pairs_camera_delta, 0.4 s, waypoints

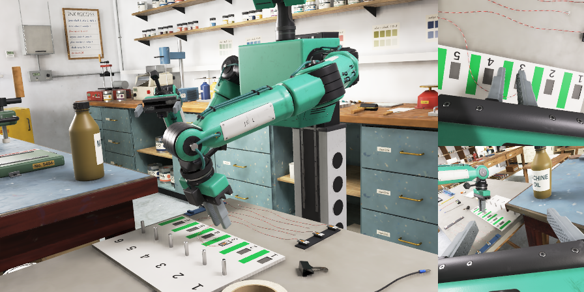R -196 -107 1352, -4 35 -94, -99 9 8, 110. L 5 165 962, 36 84 41, 65 9 -75, 19. Camera 393, -6 -98 -19

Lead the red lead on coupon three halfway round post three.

R: position x=+0 y=+0 z=+0 rotation rx=+0.0 ry=+0.0 rz=+0.0 | L: position x=-29 y=-29 z=+78 rotation rx=-8.8 ry=-3.5 rz=+9.2 grip=+3
